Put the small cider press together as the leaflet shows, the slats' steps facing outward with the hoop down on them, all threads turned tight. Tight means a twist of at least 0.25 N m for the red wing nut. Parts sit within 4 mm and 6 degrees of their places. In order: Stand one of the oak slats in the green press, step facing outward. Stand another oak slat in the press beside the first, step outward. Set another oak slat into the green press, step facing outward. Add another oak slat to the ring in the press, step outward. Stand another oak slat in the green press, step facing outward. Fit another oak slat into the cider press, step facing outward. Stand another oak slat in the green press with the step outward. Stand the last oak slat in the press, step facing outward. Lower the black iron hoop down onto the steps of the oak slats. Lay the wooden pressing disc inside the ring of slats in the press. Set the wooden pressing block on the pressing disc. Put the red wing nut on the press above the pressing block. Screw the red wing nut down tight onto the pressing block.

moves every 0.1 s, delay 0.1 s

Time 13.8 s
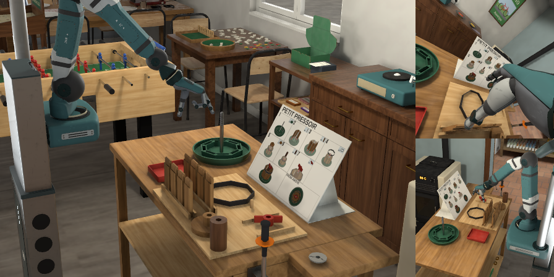C522 R487684783510599497599490496072t515488623i515605624m506544576e387576786

hold
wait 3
R497502498505506504500t500506502i500488502
R493504495511514508500t500511501i500483498
R490506492516522513500t500511501i500484497
R487508491519529517500t500511499i500487488
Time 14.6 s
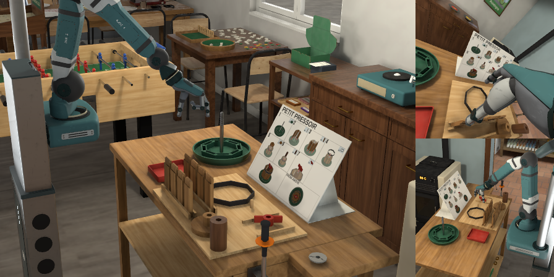C522 R485685782502600507598499483057t515495625i515591624m506544575e387576786

R486509490520534519500t500509495i501488484
R485509488519538520500t500511489i501489487
R484509487517540520500t500512483i501492493
R484509487514540520500t500511486i500497498
R486508488511537519500t500507496
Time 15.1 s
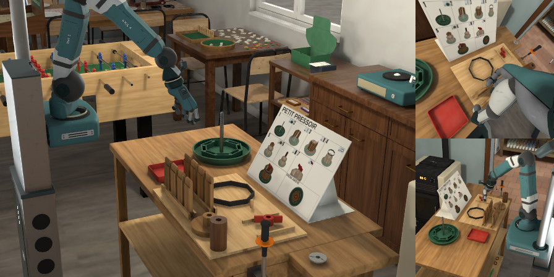C522 R476689778487589544562542434031t516513612i516574608m506544575e393577784

R488507489508534518500i501494499m500500498
R490506491505526514500t500501499i500499500m501500500
R493504494503518510500
R496502497501509505500m500500501
Rt501502498
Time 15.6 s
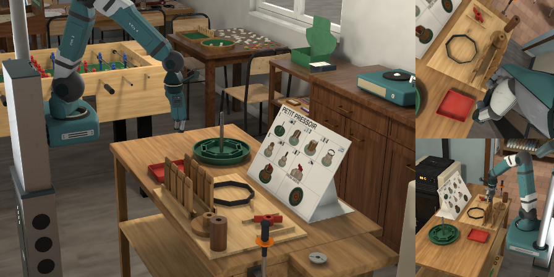C522 R471692775492580559512560421025t516518608i517572607m507544574e399579781

R500500500500500500500t501506498i501495499m500500499
Rt501512497i502489497m500500497
R500500500500502500500t500501500i500498500m500500499
R498500498500509500500i499505502m500500501
R496500495500519500500
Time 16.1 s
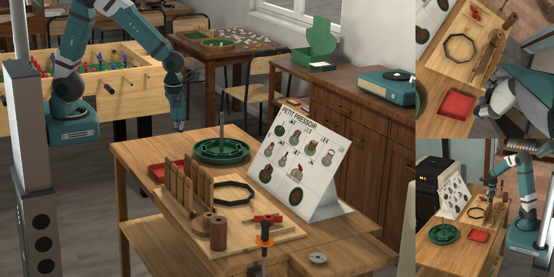C522 R471692775493580560509560421015t517525605i518566606m506544573e400579781

R493500492500530500500i499504501
R492500489500539500500
R490500487500545500500
R490502486500548500500
R489511486500549500500
